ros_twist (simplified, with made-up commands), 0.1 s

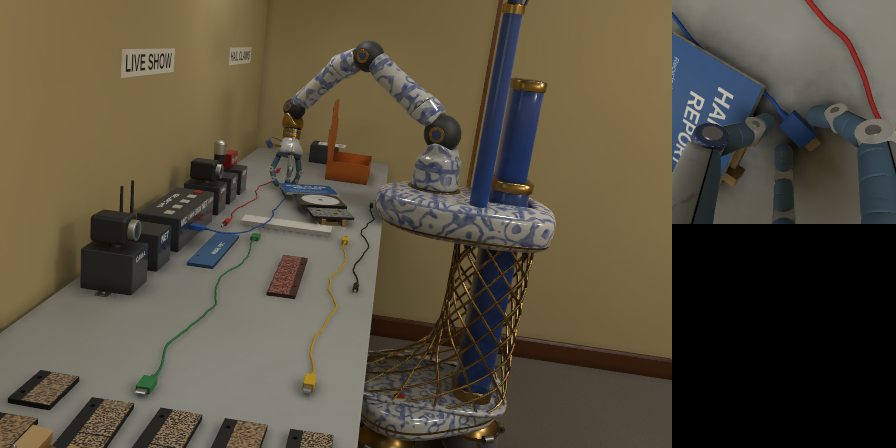R 537 -134 22, -4 33 -94, 29 -90 -32, 32, tips 0 -17 147, 28 16 147, -20 11 146. Base. Camera 211 2019 508, 6 -96 -27, -99 -10 12

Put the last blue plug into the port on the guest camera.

twist: {linear: {x: 0.002, y: -0.004, z: -0.003}, angular: {x: 0.00, y: 0.00, z: 0.00}}
gripper: {position: 0.032}
thumb: {thumb_x: 0.000, thumb_y: 0.000, thumb_z: 0.000}
index: {index_x: 0.000, index_y: 0.000, index_z: 0.000}
middle: {middle_x: 0.000, middle_y: 0.000, middle_z: 0.000}
cmd_vel: {linear: {x: 0.000, y: 0.000}, angular: {z: 0.00}}
